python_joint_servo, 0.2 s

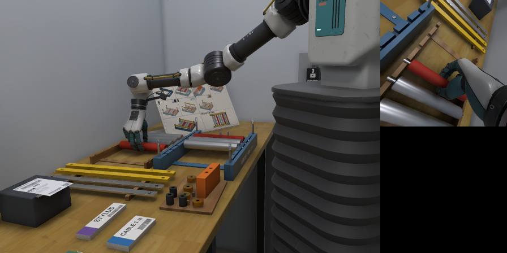R joints 28 48 47 61 -80 -77, 381 -609 32, -21 -21 -96, 69 67 -29, 28, tips 15 25 125, 24 69 126, 6 68 127, -10 40 66, -22 39 60. Torso joints 409. Base. Camera 690 599 380, -38 -90 -22, -92 40 -4
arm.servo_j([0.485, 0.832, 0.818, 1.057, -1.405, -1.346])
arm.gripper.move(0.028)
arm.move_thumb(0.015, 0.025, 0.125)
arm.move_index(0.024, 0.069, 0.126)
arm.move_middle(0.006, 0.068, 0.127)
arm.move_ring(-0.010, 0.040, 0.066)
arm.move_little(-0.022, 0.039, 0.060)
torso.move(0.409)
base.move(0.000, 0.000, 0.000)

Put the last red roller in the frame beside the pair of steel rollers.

arm.servo_j([0.488, 0.832, 0.813, 1.055, -1.404, -1.349])
arm.gripper.move(0.012)
arm.move_thumb(0.017, 0.041, 0.120)
arm.move_index(0.023, 0.060, 0.123)
arm.move_middle(0.006, 0.060, 0.123)
arm.move_ring(-0.010, 0.040, 0.064)
arm.move_little(-0.022, 0.039, 0.058)
